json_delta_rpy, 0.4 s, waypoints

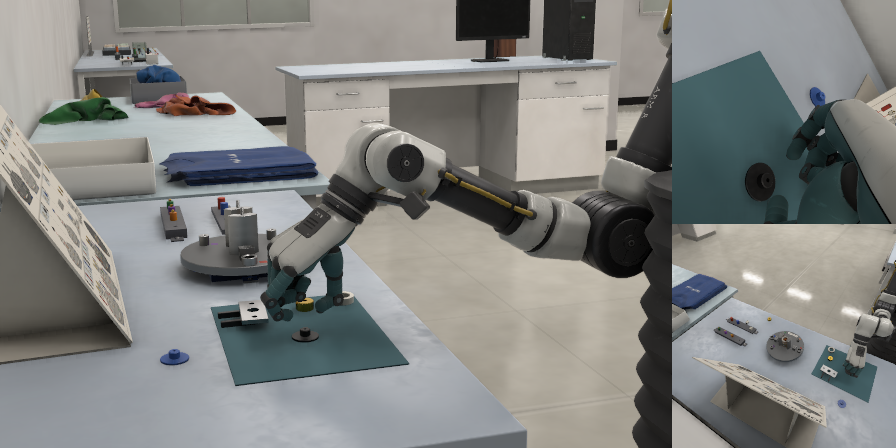R 550 -228 27, 6 -17 -98, 94 34 0, 20, tips 17 23 107, 17 71 107, 7 44 74, -10 40 66, -22 39 59. Base. Camera 746 770 407, -23 -94 -25, -97 24 -2

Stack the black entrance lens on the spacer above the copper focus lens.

{"arm": {"position": {"x": -0.1, "y": 0.9, "z": -21.4}, "rotation": {"roll": 0.0, "pitch": 0.1, "yaw": 0.0}, "grip": 0.12, "thumb": {"thumb_x": 0.8, "thumb_y": 4.0, "thumb_z": 0.0}, "index": {"index_x": 1.2, "index_y": -8.7, "index_z": 0.0}, "middle": {"middle_x": 0.0, "middle_y": 0.0, "middle_z": 0.1}, "ring": {"ring_x": 0.0, "ring_y": 0.1, "ring_z": -0.4}, "little": {"little_x": 0.4, "little_y": -0.1, "little_z": -0.8}}}
